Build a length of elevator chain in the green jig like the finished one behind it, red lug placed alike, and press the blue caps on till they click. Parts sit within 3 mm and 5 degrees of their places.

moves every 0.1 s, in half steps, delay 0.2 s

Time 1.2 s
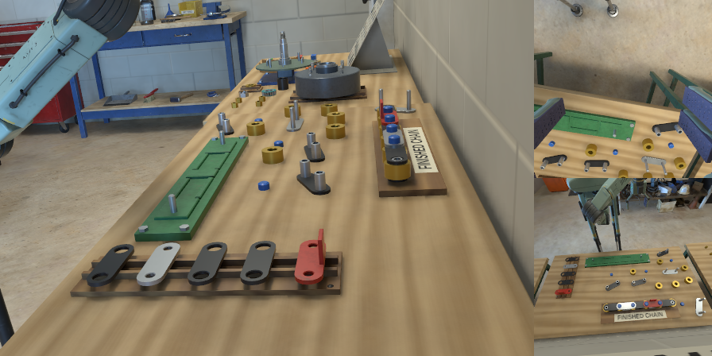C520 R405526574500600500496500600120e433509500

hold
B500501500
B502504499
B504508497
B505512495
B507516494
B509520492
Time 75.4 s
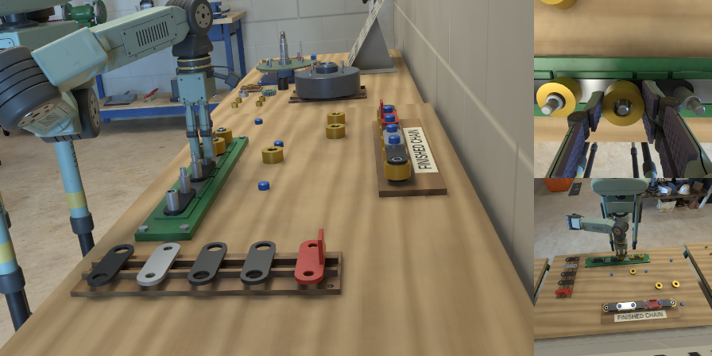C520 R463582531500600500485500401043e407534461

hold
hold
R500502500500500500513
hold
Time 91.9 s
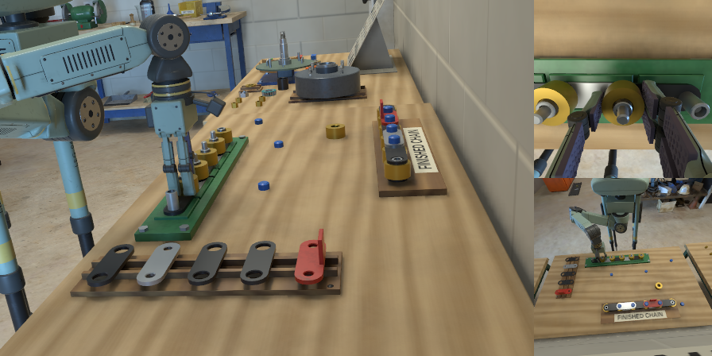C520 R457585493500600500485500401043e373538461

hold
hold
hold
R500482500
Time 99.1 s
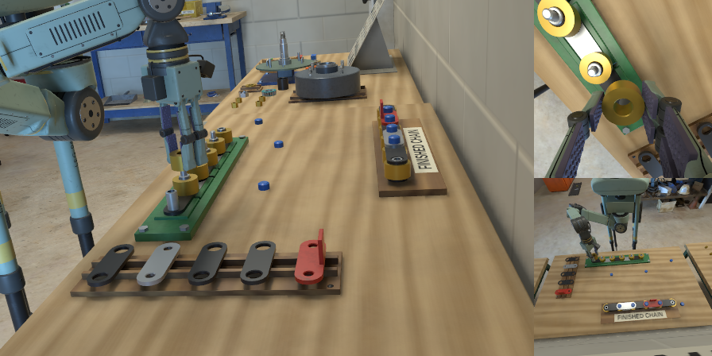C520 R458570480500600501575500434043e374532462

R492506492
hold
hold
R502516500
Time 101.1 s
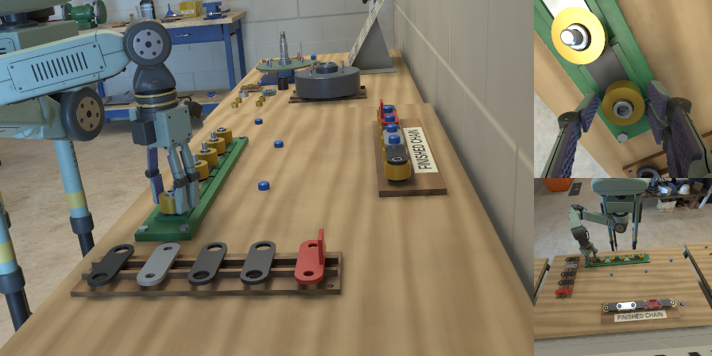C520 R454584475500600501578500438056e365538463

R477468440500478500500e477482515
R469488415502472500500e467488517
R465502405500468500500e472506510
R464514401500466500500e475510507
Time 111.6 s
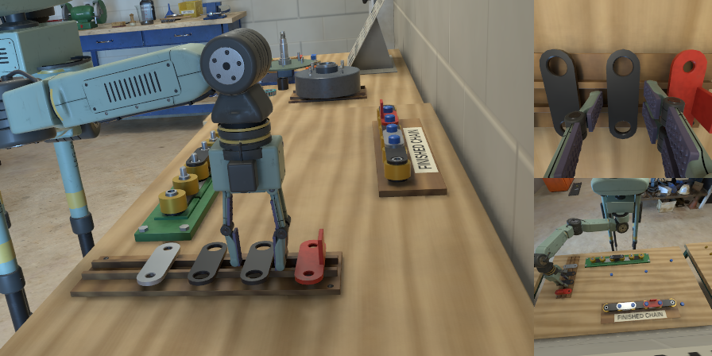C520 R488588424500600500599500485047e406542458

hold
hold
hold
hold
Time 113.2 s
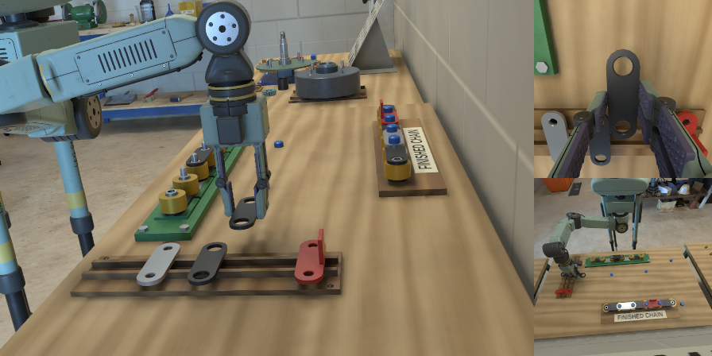C520 R484579451500600499599500485035e396537459

R481488612
R484488614
R484488614
R483488612
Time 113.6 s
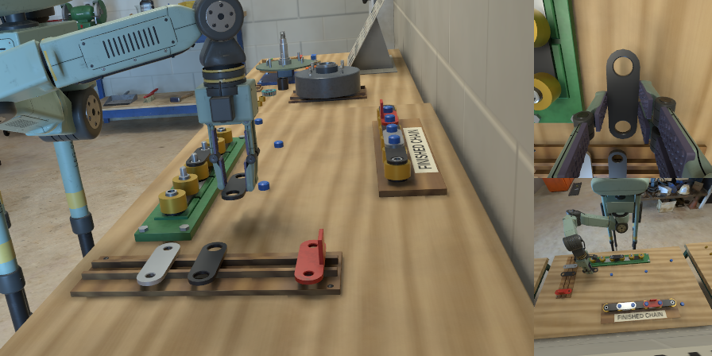C520 R480577473500600499599500485035e392533460

R481488612
R482486614
R481488611
R483488610e543482511
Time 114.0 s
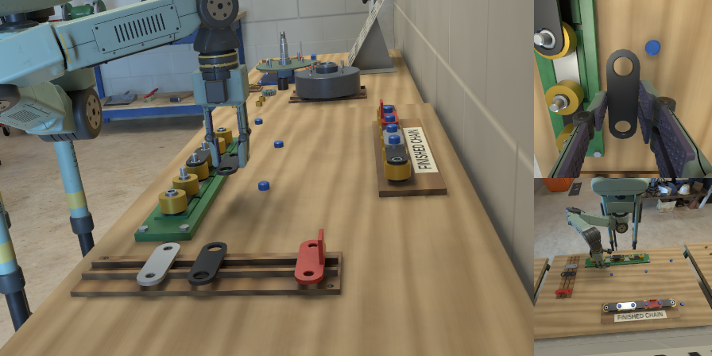C520 R476575499500600499599500485035e396527462

R483488612e555492509
R483488612e564490513
R483488610e577498514
R483486610e582496521
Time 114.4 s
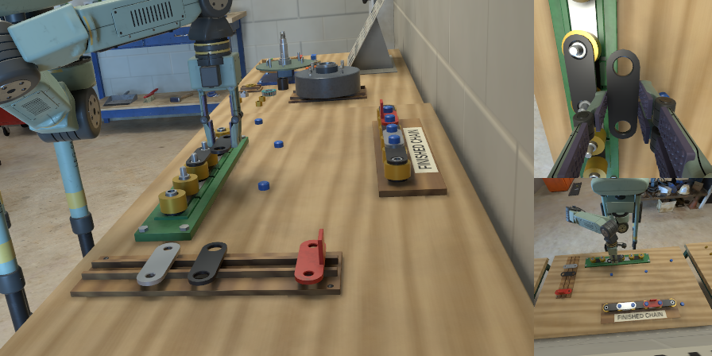C520 R472572522500600499599500485035e406524464

R483488612e594502527
R484490614e596492538
R484496604e599504540
R487504581e575502535
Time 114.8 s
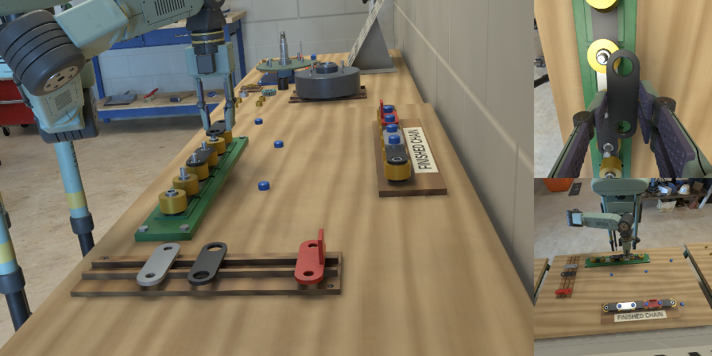C520 R469570545500600500599500485035e425523470

R493508553e546500525
R497506525
hold
hold
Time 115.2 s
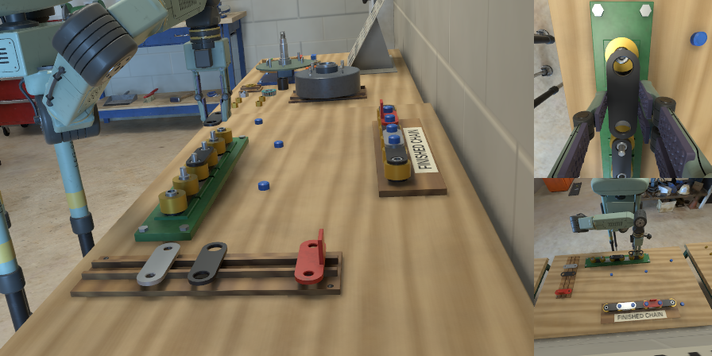C520 R466571559500600500599500485035e435523475

hold
R500516500
R500532500
R500538500
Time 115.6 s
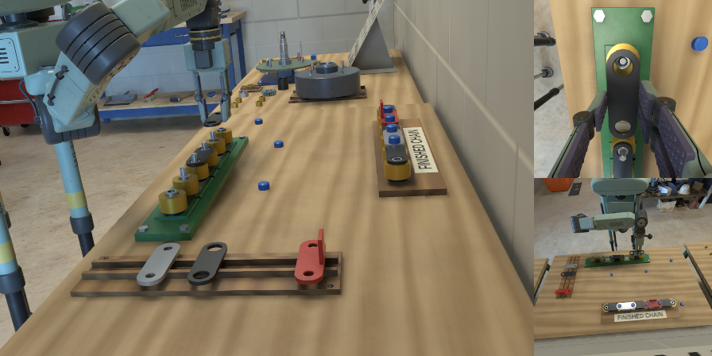C520 R466571560500600500599500485035e435523475

R500530500
R500522500
R500516500
hold
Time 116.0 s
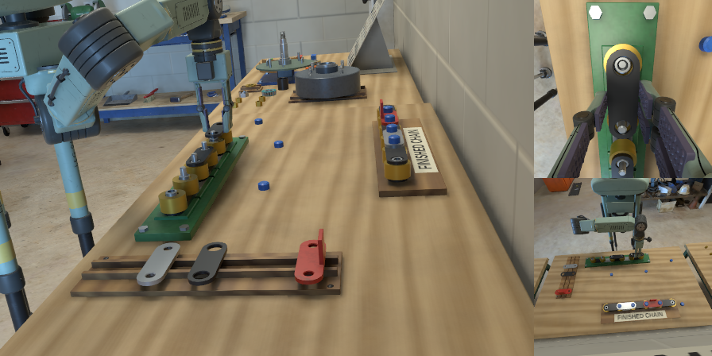C520 R466578559500600500599500485035e436525475

hold
R500502500500500500512
hold
hold
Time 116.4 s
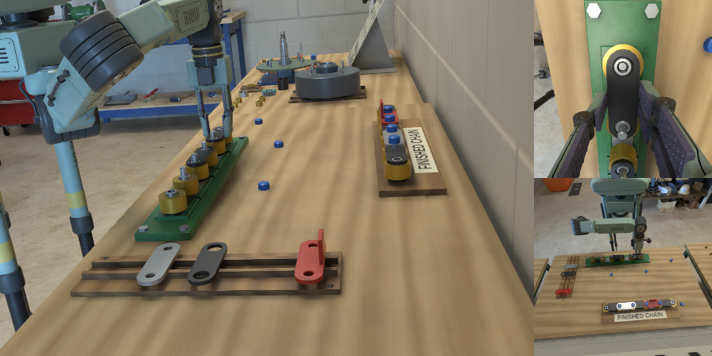C520 R466579560500600500599500485035e436525474

hold
R500496498
R499472496
R499448488
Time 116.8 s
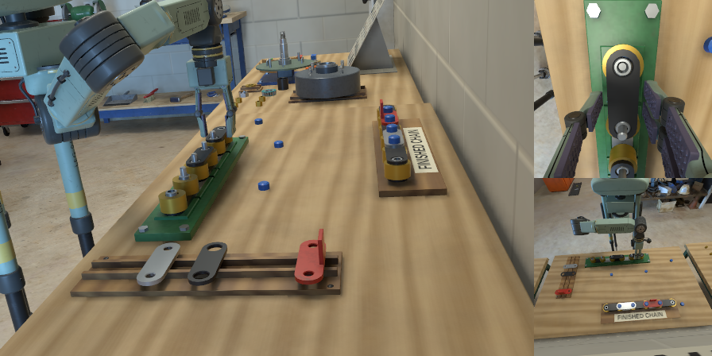C520 R466580560500600500599500485047e436526474

R502450453
R504470413
R504488389
R505498382
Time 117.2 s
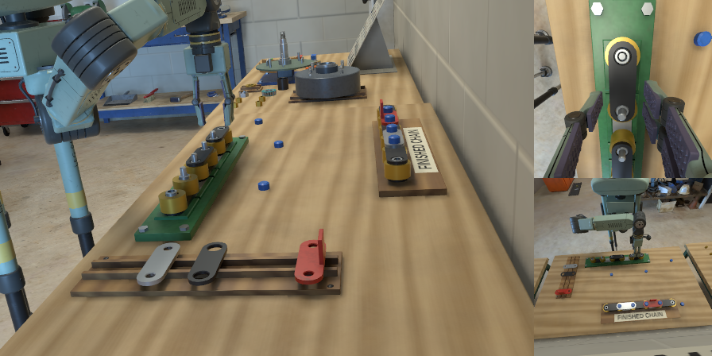C520 R466572556500600500599500485047e432525473

R506502384e404522462
R506504384e398508471
R504504387e399492485
R504504387e412502489
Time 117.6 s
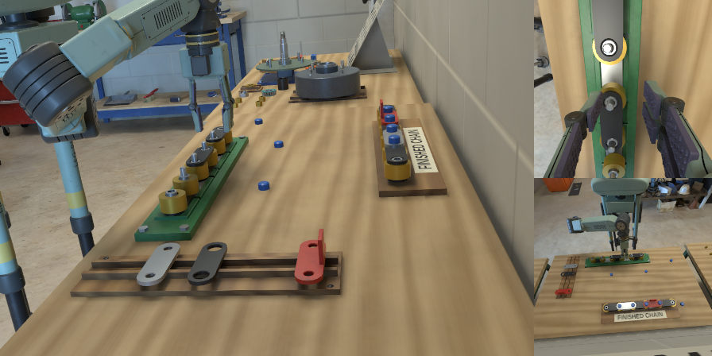C520 R468571533500600501599500485047e415534462

R505502382e416490498
R505502382e428496499
R504504385e437492503
R506504384e448492505
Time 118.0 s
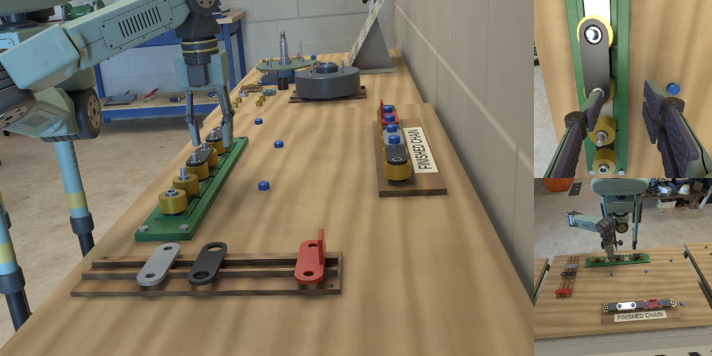C520 R468571509500600501599500485047e396533460

R505504382e460500503
R506502386e475510499
R506504388e483512498
R506504386e485490505
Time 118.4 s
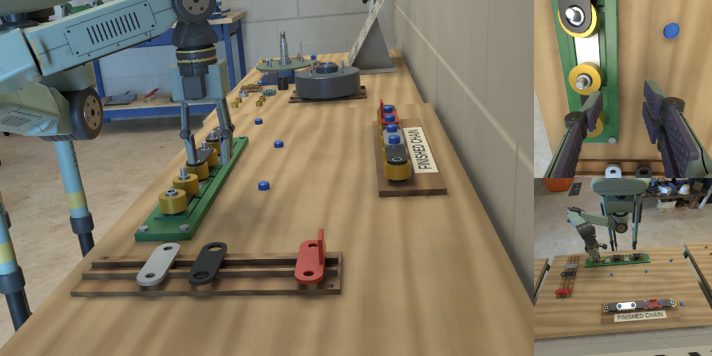C520 R469572485500600501599500485047e385533460

R506504384e491486506
R506502384
R506502386
R506504386
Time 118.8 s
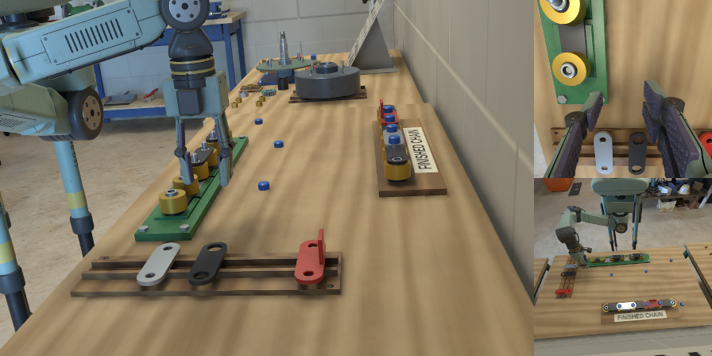C520 R470573459500600501599501485047e383533461

R506512388
R508522394
R507536419
R505544448
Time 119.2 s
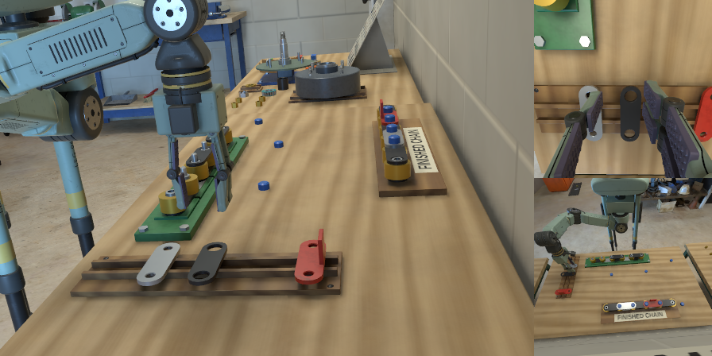C520 R471573439500600501599501485047e386535459

R505530476
R503512493
hold
R500500502
